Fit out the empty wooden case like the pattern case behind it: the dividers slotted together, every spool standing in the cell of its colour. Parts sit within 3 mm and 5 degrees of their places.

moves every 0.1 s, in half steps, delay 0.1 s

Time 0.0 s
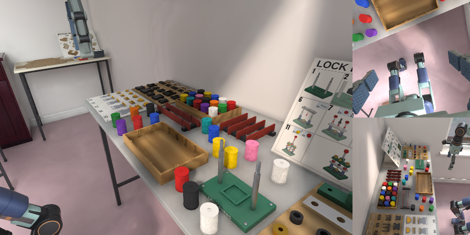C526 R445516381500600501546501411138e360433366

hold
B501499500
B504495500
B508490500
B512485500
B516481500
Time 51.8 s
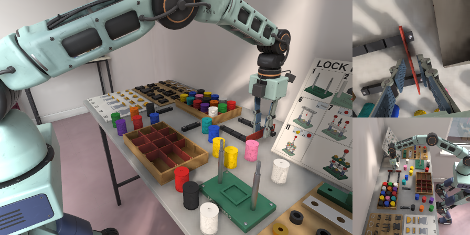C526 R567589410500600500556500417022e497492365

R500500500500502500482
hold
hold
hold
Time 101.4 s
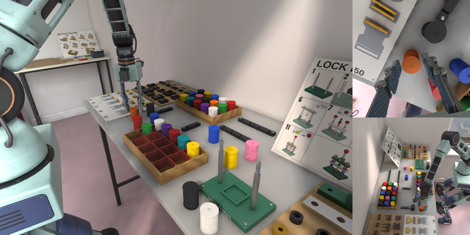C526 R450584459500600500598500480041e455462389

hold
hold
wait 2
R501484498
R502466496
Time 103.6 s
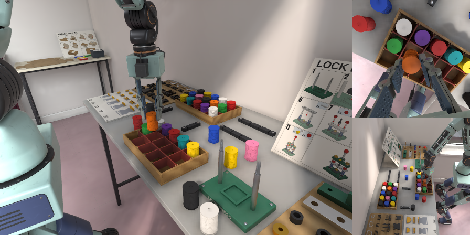C526 R476568406499600500598501480035e450439348

hold
R501500503
R501504503
R500518500
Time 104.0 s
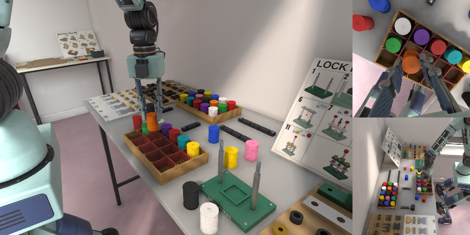C526 R477569406500600500598500480035e450439348

R500534500
R499552502
R499562502
R500550500
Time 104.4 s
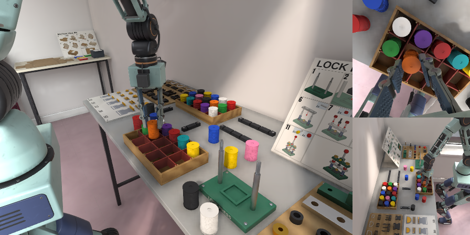C526 R477577407499600499598500480035e455442351

R500532500
R500514500
hold
hold
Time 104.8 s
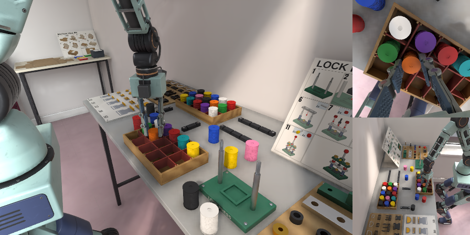C526 R477583407500600500598500480035e459445355

R500502500500500500512
hold
hold
hold
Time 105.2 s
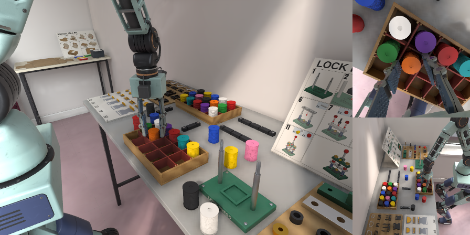C526 R477583407500600500598500480047e459445355

R500490500
R500474500
R499458511500500500509
R495448531
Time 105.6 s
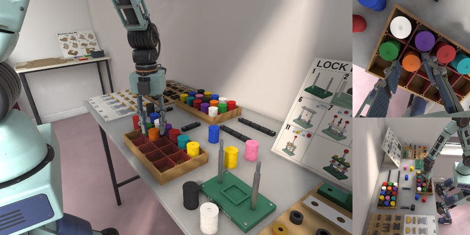C526 R477580407500600500598500480047e458444354

R491452558500500500500
R487466583
R484482597
R483492604
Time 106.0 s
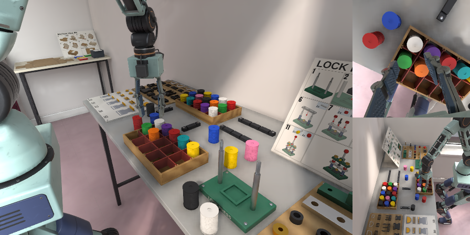C526 R474571421500600500598500480056e455443356

R483498604
R483500604e522542563
R483502604
R481506603
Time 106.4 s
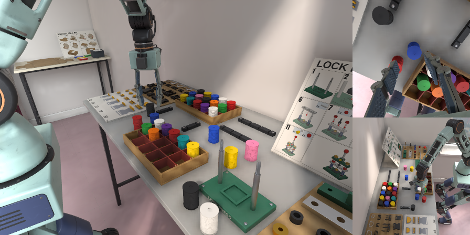C526 R470570443500600499598500480056e459451369

R483512599
R484518593
R488522572
R493524546
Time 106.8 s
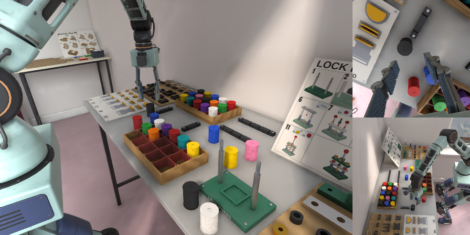C526 R467573464499600499598501481056e461462385

R497520519
R500510504
hold
hold
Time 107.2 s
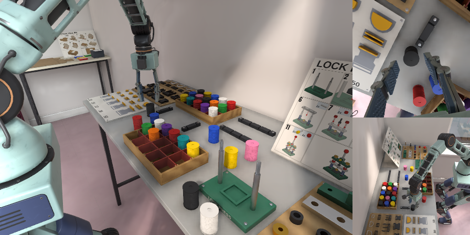C526 R466576468500600500598500480056e461467390

R500518500
R500536500
R498542499
R498532499
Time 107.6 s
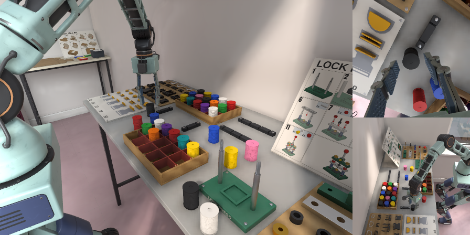C526 R466581468500600500598500480056e461468391

R498516499
R500506500
hold
R500500500500500500475
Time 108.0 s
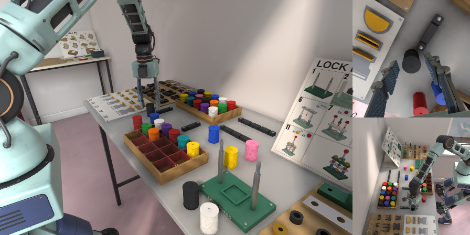C526 R466584468500600500598500480056e461470392

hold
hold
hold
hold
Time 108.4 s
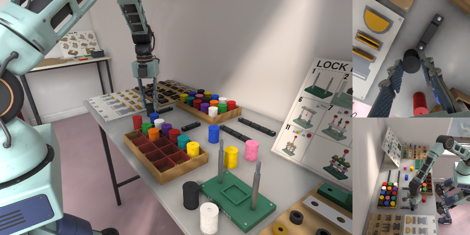C526 R466584468500600500598500481036e461470392

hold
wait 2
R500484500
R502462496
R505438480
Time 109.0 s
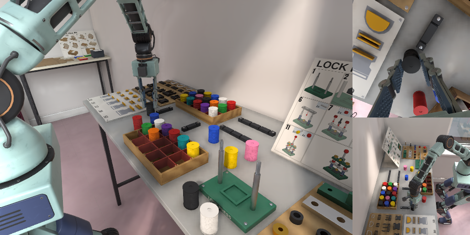C526 R466582468500600500598500480036e461470392

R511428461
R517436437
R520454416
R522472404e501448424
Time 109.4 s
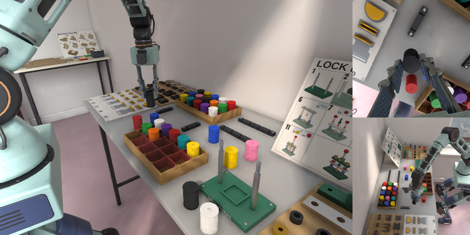C526 R469569457500600501598500481037e460459382

R525484398e498454425
R525494398e492460428
R524498400
R525498398
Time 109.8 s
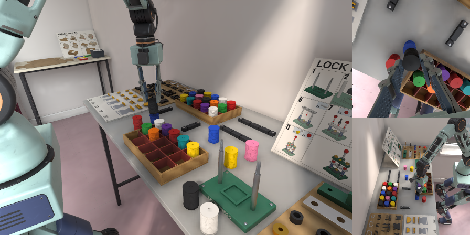C526 R474566435500600501598500481036e458449365

R525498398
R525500398
R524502400
R522506404
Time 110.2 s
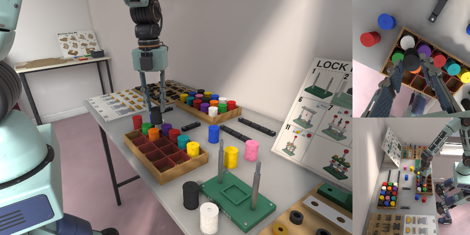C526 R479566413500600501598500481036e453442352

R520508412
R515512436
R509512460
R505508482
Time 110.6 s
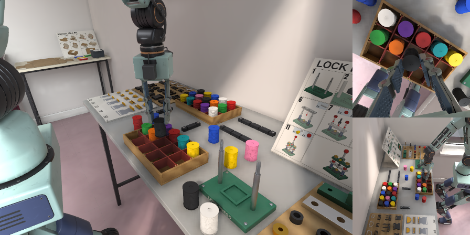C526 R483568397500600500598500480036e448438344

hold
hold
hold
R500516504
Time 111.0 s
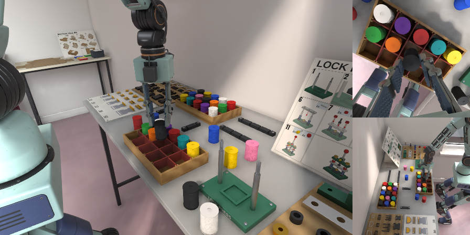C526 R484568396500600500598500480036e448438343

R502534505
R502552505
R500556500
R498546499
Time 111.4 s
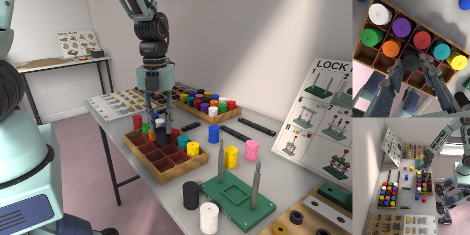C526 R484577397500600500598500481036e454441346

R498528499
R500512500
R498508499
hold
hold
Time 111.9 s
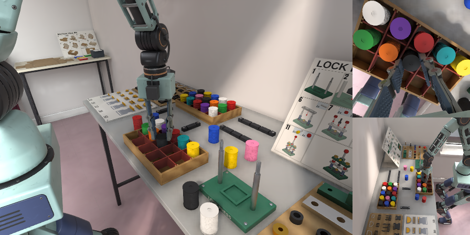C526 R484581397500600500598500480036e458443348

R497504496
R497500496
R496498495
R497498496
R499500497
